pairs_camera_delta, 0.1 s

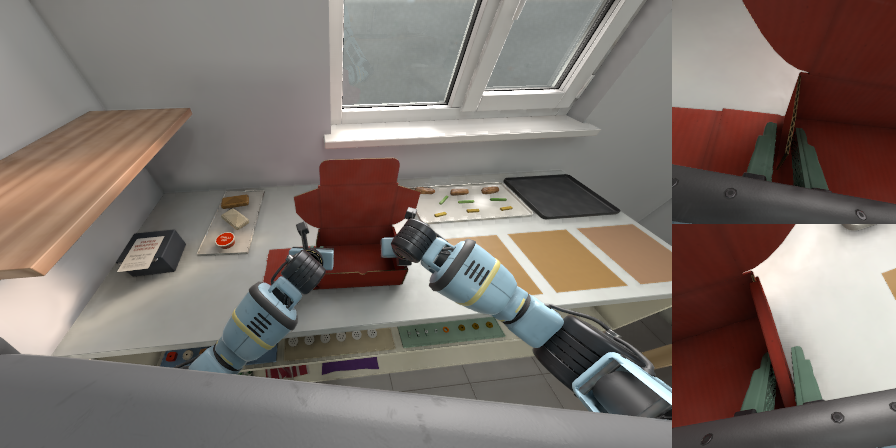R 183 85 673, 10 24 97, 100 -3 -9, 17. L -58 78 677, 5 -11 99, 100 4 -4, 17. Base. Head 5 46. Camera 586, 0 -70 -72

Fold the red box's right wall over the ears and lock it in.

R: position x=-2 y=+7 z=+7 rotation rx=+0.0 ry=+0.7 rz=+0.0 grip=-1 | L: position x=+6 y=+4 z=+4 grip=+3 | base forward=+0 left=+0 turn_left=+0.0 | head pan=-0.1 tilt=-0.2
